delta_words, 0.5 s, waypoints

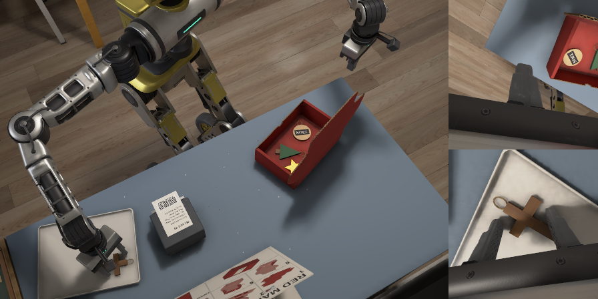R -348 1212 298, 17 98 -11, -57 1 -82, 61. L 335 1021 814, 0 100 1, -67 0 -75, 0. Base. Camera 1235, -3 88 47, 100 4 0

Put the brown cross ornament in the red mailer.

R down 4 tipaway 0 close 40 L open 1 B500500500
